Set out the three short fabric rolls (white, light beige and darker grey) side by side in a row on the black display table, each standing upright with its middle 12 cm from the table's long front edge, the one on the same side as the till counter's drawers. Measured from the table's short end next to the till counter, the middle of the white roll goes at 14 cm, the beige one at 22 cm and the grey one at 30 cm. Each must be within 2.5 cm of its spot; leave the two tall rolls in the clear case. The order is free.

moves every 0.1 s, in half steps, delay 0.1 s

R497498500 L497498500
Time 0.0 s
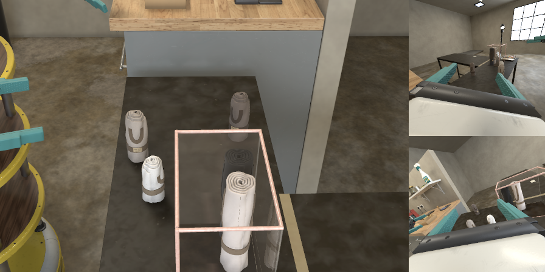C538 R432625430591507542539523411110e357535420 L451635576562507422424529442110e378548619

R515510508496500507500
R540530518488500519500
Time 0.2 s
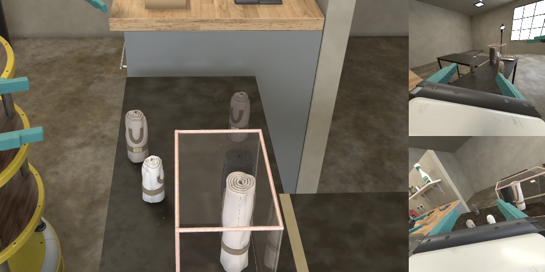C538 R432625430591508542539523411110e357535420 L451635576562507422424529442110e378548619

R553540525484498526500
R549538523483498530500
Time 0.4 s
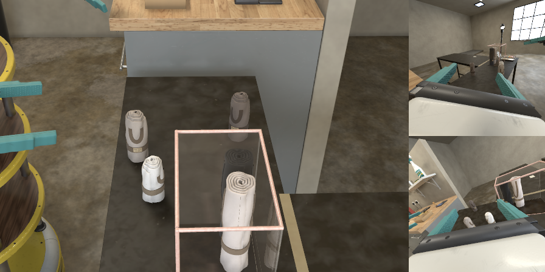C538 R438629433589518542538521410110e359534422 L451635576562507422424529442110e377548619

R543536521482500532500
R538532518482500532500
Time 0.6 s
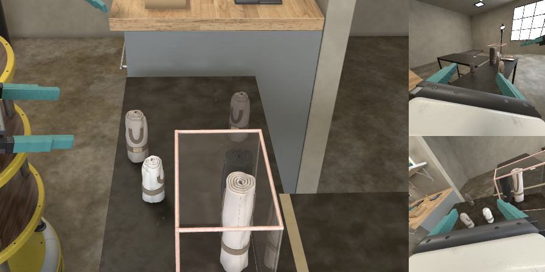C538 R443634435586531541536520409110e362531427 L451635575562507422424529442110e377548619

R536530517482500532500
R535530515480500531470
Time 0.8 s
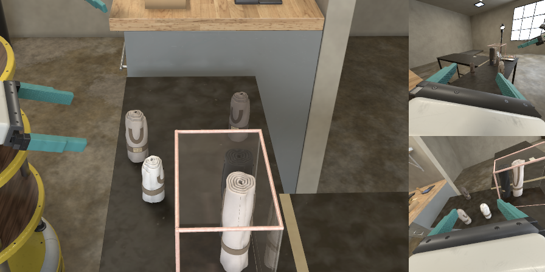C538 R448638437581544538534517408110e363528432 L451635576562507422424529442110e377548619

R532530516480498533500
R532530516480498533500
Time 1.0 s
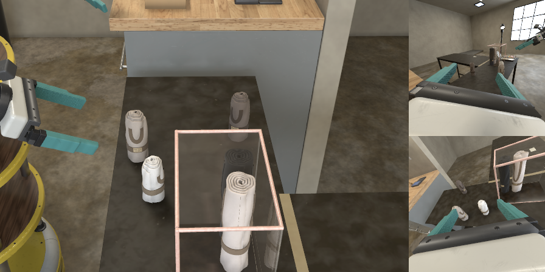C538 R452641439575556535533515407110e364526436 L451635576562507422424529442110e377548619

R532530516480500531500
R530530514482500532500
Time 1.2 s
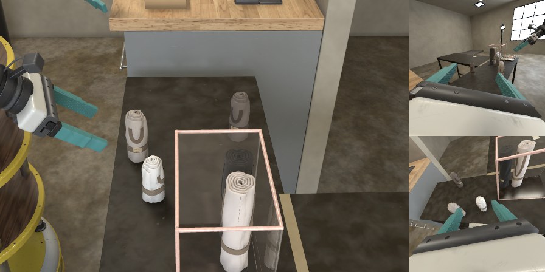C538 R456645441567567531532511406080e366525440 L451635576562507422424529442110e377548619

R532530513482500532500
R536530514480500531500
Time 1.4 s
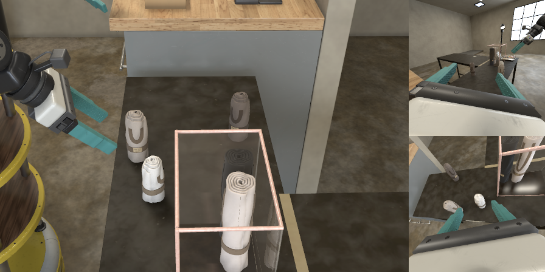C538 R459648442558577526531509405080e369525443 L451635576562507422424529442110e377548619

R539532517483498530500
R540538518483500530500
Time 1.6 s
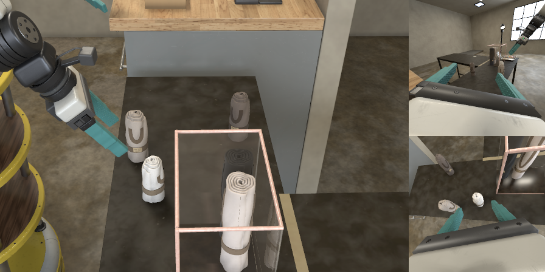C538 R464652444549585521531505405080e374526446 L451635576562507422424529442110e377548619

R540544518483500528500
R539550517487500520500
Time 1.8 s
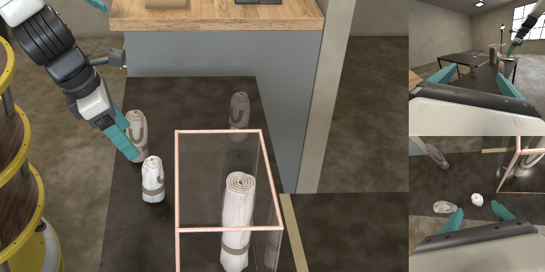C538 R469656446539591515531503405080e383528453 L451635576562507422424529442110e377548619

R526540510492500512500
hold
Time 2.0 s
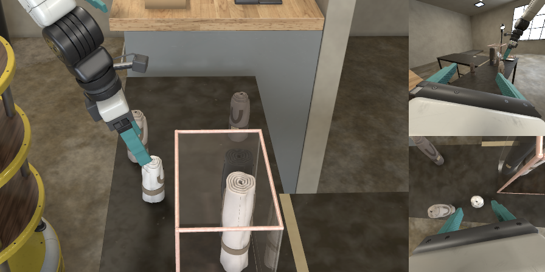C538 R473662448532594511531501405080e393532460 L451635576562507422424529442110e377548619

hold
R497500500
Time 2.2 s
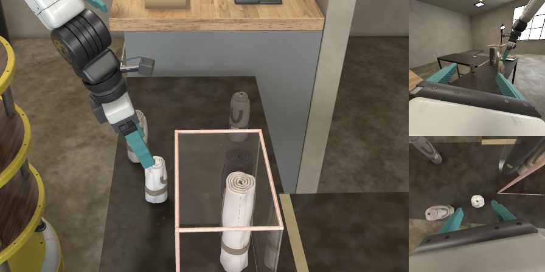C538 R474663448532594510531500405080e395534462 L451635576562507422424529442110e377548619

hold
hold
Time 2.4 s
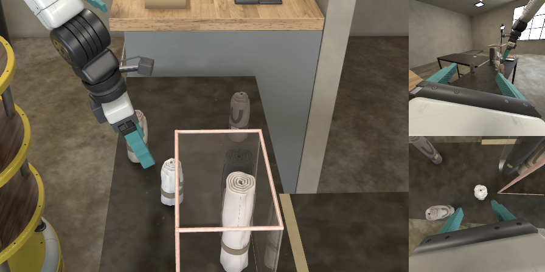C538 R474663448532594510531500405080e395534462 L451635576562507422424529442110e377548619

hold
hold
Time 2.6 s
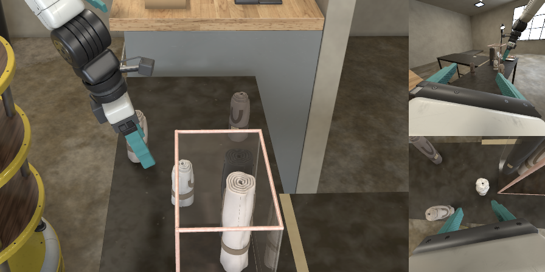C538 R474663448532594510531500405080e395534462 L451635576562507422424529442110e377548619

hold
R517498499499516499490
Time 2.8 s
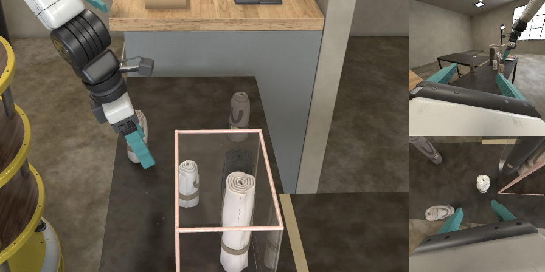C538 R474663448532594510531500405080e395534462 L451635576562507422424529442110e377548619

R535498500500532497500
R536500503501536496500
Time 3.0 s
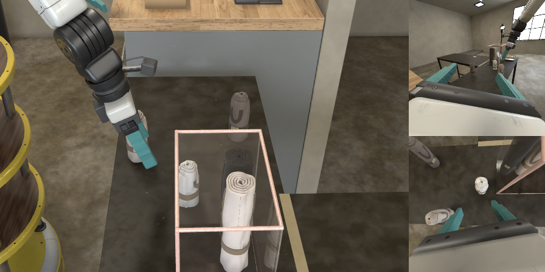C538 R477663448533594507523499403080e396534464 L451635576562507422424529442110e377548619

R531498499500536494500
R527500497500536494500
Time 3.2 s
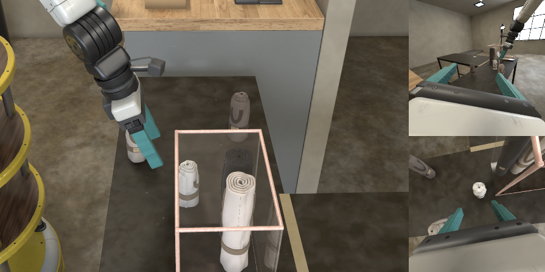C538 R481663448535594503509500400072e399535468 L451635576562507422424529442110e377548619

R525502499500536494500
R525506496498536496500
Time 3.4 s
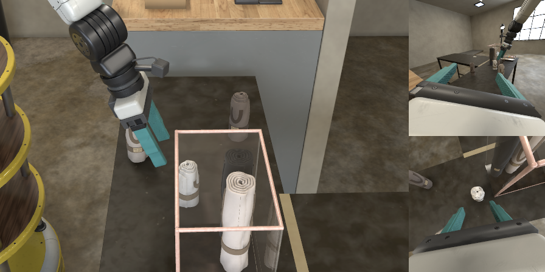C538 R484663448537593498495500400070e401536472 L451635576562507422424529442110e377548619

R525508496498538496500
R525514496498536493500
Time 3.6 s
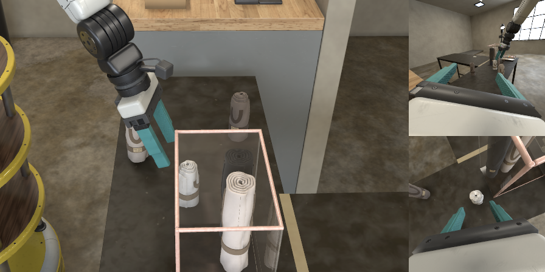C538 R487664448538592492481499402070e403538478 L451635576562507422424529442110e377548619

R528524493498534493500
R531550487500524497500
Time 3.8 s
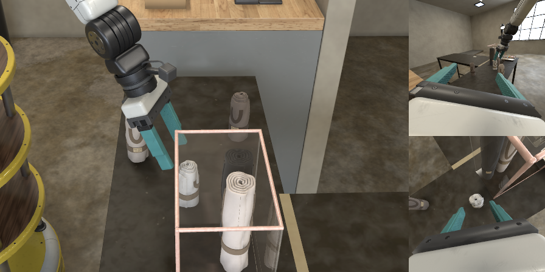C538 R490666448539591486468500405070e406541485 L451635576562507422424529442110e377548619

R535570486499510499500
R528566482499504499500e548562495
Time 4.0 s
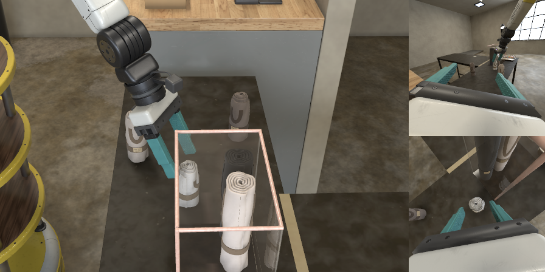C538 R494673446538591483460500408070e411547488 L451635576562507422424529442110e377548619

R518550489e534546493
R508526494e518526492
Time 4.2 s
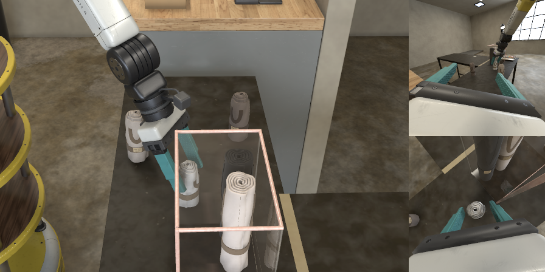C538 R497680445538591482459499409070e416554488 L451635576562507422424529442110e377548619

Re507510495
hold
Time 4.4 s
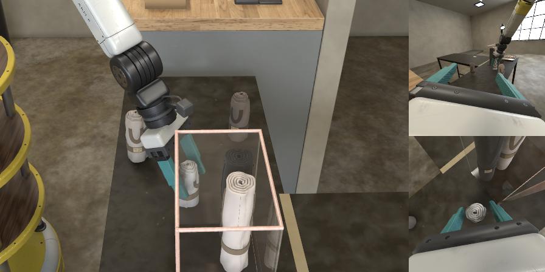C538 R498682444538591482459499409070e418556487 L451635576562507422424529442110e377548619

R497498500501500499461
hold
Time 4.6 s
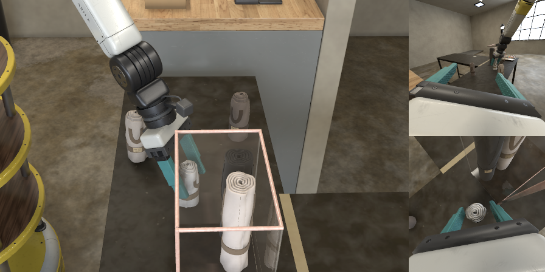C538 R498682444538591483460500409070e418556487 L451635576562507422424529442110e377548619

hold
hold
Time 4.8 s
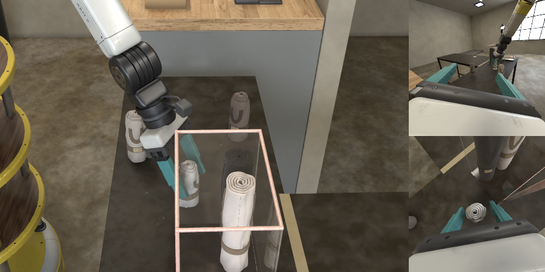C538 R498682445539591483459500409070e418556486 L451635576562507422424529442110e377548619

hold
hold
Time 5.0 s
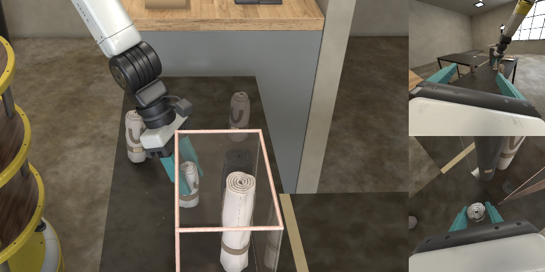C538 R498682445539591483459500409037e418556486 L451635576562507422424529442110e377548619

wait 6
R497498497
hold
R499498499
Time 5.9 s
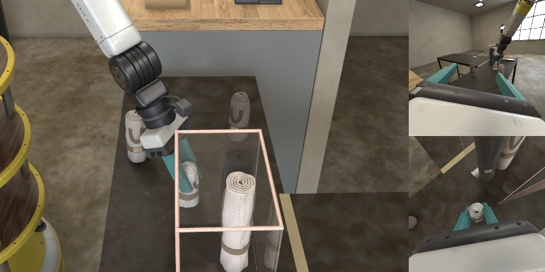C538 R498682444539591483460500409032e418556486 L451635576562507422424529442110e377548619

hold
hold
R495468509
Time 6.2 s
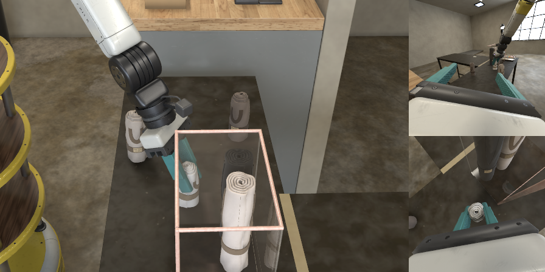C538 R498682444539591483460500409032e418556486 L451635576562507422424529442110e377548619

R493442526500498500500
R490446558500492500500
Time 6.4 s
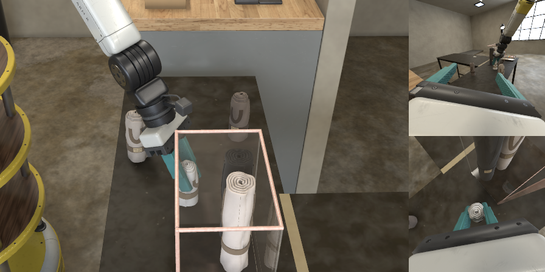C538 R497679445538591483460500409032e417554487 L451635576562507422424529442110e377548619

R484468588500484500500
R481484604500476500500
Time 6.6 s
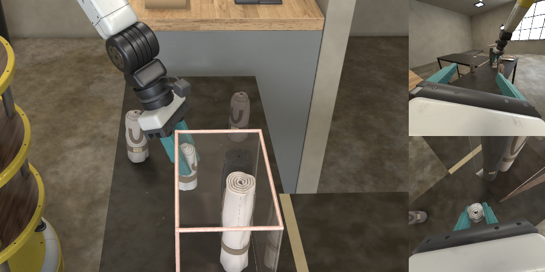C538 R496673451539591484462500407032e413550492 L451635576562507422424529442110e377548619

R479494609500472500500
R479500609500468500500
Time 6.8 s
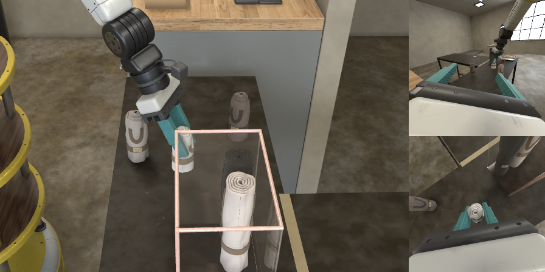C538 R494671463540591488471500404032e409546496 L451635576562507422424529442110e377548619

R481500610500466500500
R482498608501466501500
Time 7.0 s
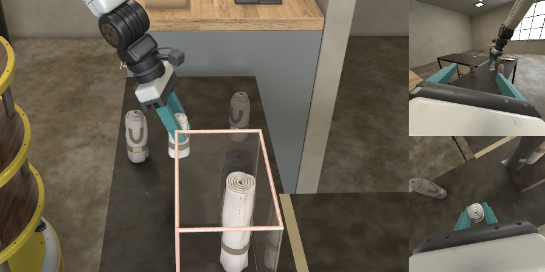C538 R492671475542591492482500402032e406544498 L451635576562507422424529442110e377548619

R481498610501464501500
R479500609500464500500
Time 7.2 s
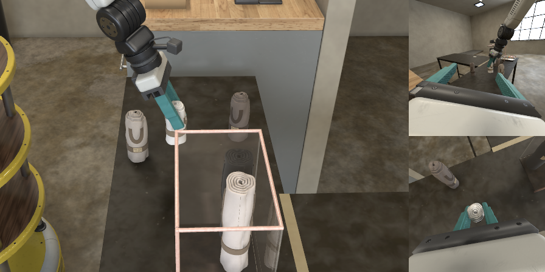C538 R490671488542591498495500400032e404542499 L451635576562507422424529442110e377548619

R479500609500464500500
R478498610501466501500
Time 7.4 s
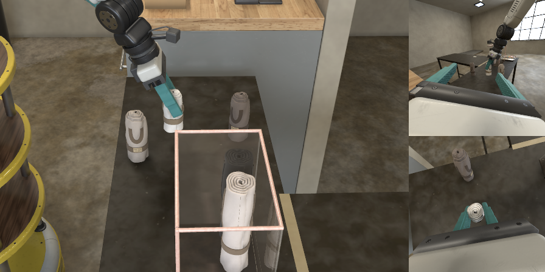C538 R488671500542591503509499400032e403541501 L451635576562507422424529442110e377548619

R479498609503470500500
R479500609501474499500
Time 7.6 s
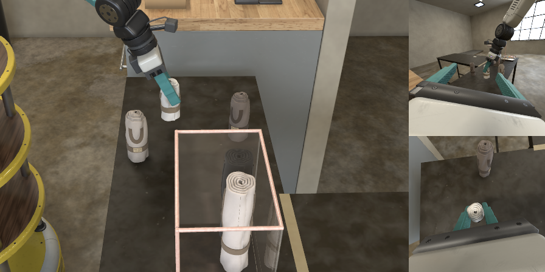C538 R486671512540591509523500403032e402541504 L451635576562507422424529442110e377548619

R479506603500478500500
R481524589500486500500
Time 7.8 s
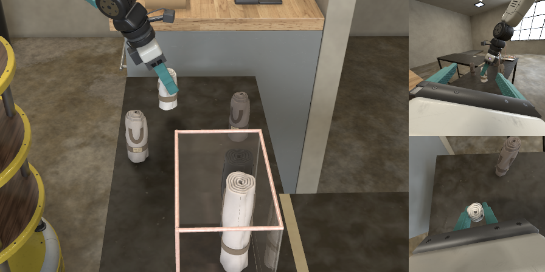C538 R484671524540591513532500405032e400541507 L451635576562507422424529442110e377548619

R487540567
R490544537
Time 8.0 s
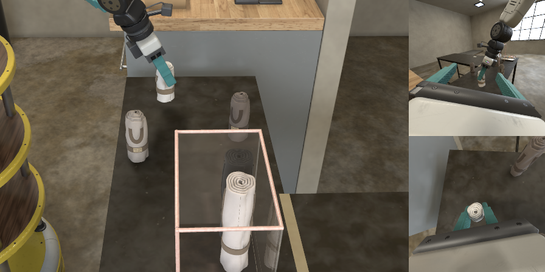C538 R482674535539591515538499408032e400543513 L451635576562507422424529442110e377548619

R495534512
R497518500
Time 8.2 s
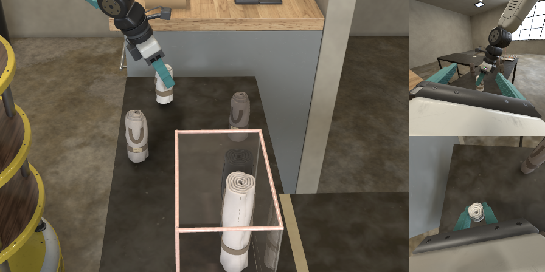C538 R481679540539591515538499408032e402547516 L451635576562507422424529442110e377548619

hold
R499498499
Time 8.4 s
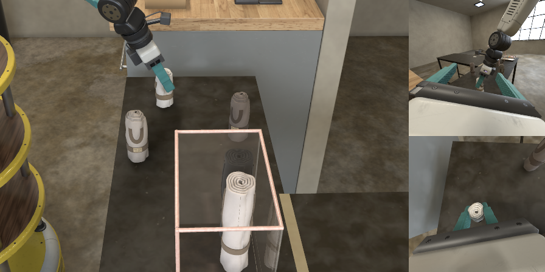C538 R481682540539591516538500408032e404548515 L451635576562507422424529442110e377548619

hold
hold
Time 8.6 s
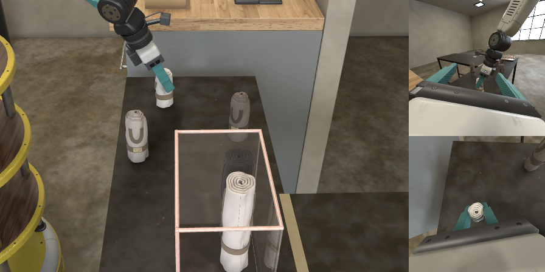C538 R481682540539591516538500408032e404548515 L451635576562507422424529442110e377548619

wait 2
R498498496
hold
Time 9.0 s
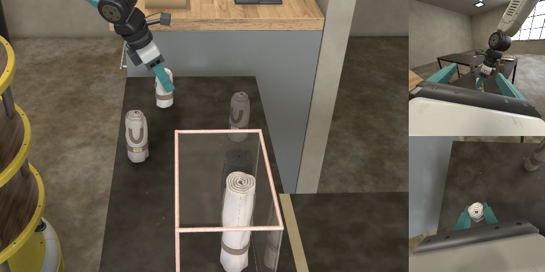C538 R481682540539591516538500408032e404548515 L451635576562507422424529442110e377548619

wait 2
R499498499500500500540
R499498499500500500540
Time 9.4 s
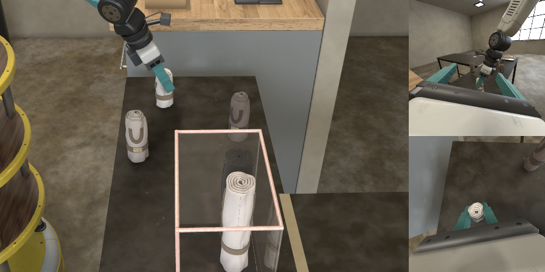C538 R481682540539591516538500408032e404548515 L451635576562507422424529442110e377548619

R499500499500500500540
R499498499500500500540
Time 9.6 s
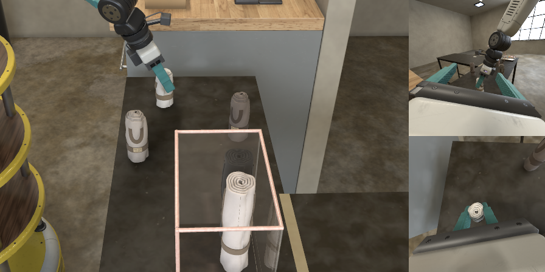C538 R481682540539591516538500408032e404548515 L451635576562507422424529442110e377548619

R499498499501500499540
R499498499501500499533
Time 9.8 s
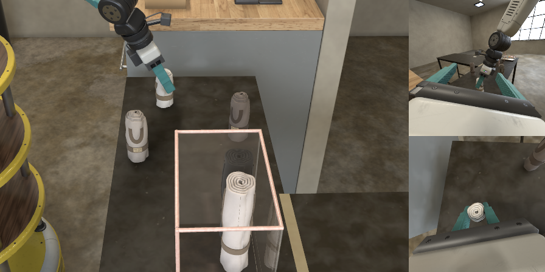C538 R481682540539591516538500408047e404548515 L451635576562507422424529442110e377548619

hold
hold
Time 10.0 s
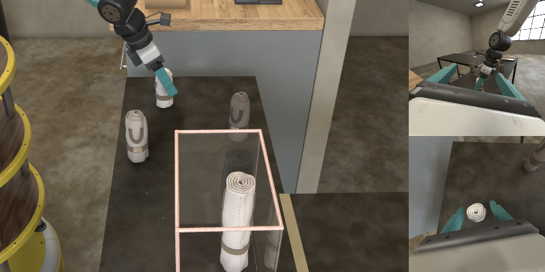C538 R481682540539591516538500408072e404548514 L451635576562507422424529442110e377548619

hold
hold
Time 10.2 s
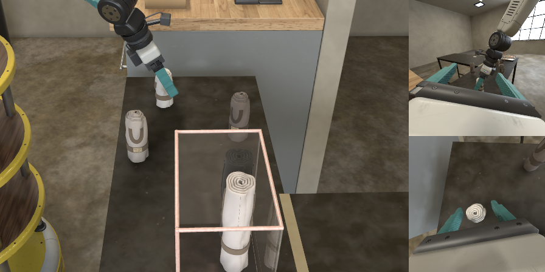C538 R481682540539591516538500408080e404548514 L451635576562507422424529442110e377548619

R497478497
R499440499e467472513
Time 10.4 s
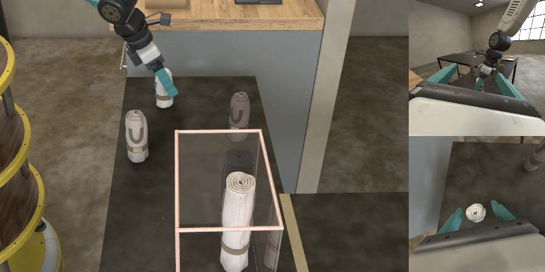C538 R481682540539591516538500408080e404548514 L451635576562507422424529442110e377548619

R504410493
R513400482
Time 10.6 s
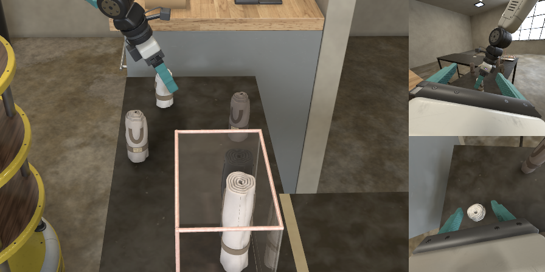C538 R481676540539591516538500408080e400545515 L451635576562507422424529442110e377548619

R530412468500500503500
R549432447
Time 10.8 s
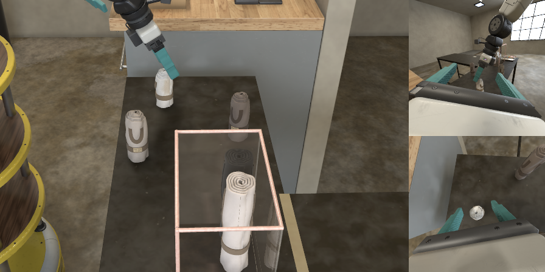C538 R482665538539591516538500408080e394540516 L451635576562507422424529442110e377548619

R562456432499500504500
R569476425
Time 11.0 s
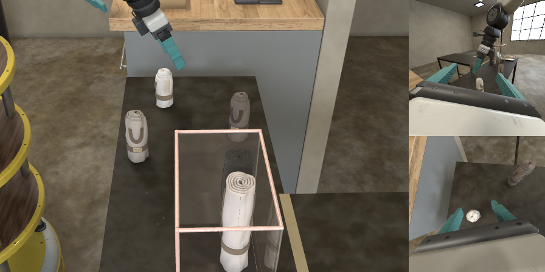C538 R488657533538591516538500408080e394538514 L451635576562507422424529442110e377548619

R570490423497500503500
R572494422499500504500
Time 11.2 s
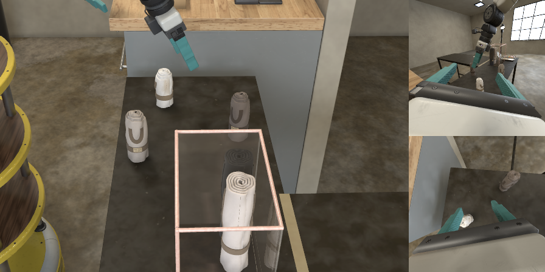C538 R496654525536592515538500408080e398541511 L451635576562507422424529442110e377548619

R573494423
R574496422499502501500
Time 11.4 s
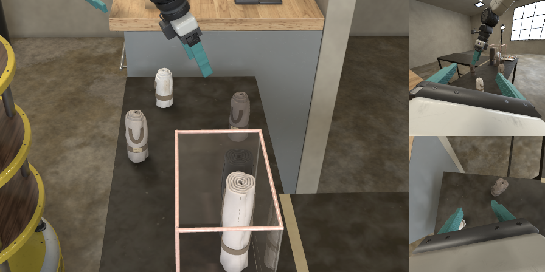C538 R504654517535593515538500408080e404545508 L451635576562507422424529442110e377548619

R568508432
R556522451500500500500
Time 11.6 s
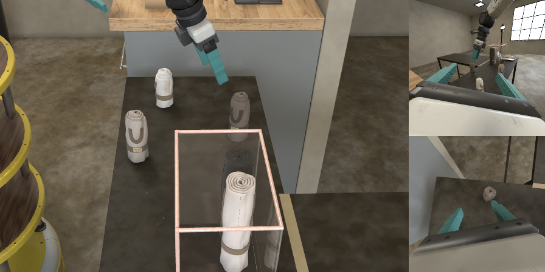C538 R512653508534593514538500407080e410550504 L451635576562507422424529442110e377548619

R537524471
R516512488
